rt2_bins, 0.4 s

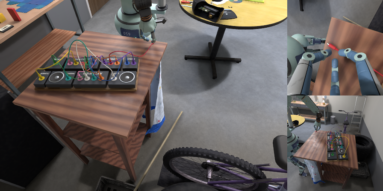R 286 230 916, -28 7 -96, 92 -26 -29, 21, tips 0 -19 147, 16 9 146, -16 9 146. Base. Camera 1146 456 1478, -60 -21 -77, -27 96 -5

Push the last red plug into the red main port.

0 126 129 125 128 127 129 218 128 128 128 128 128 128 128 128 128 128 128 128
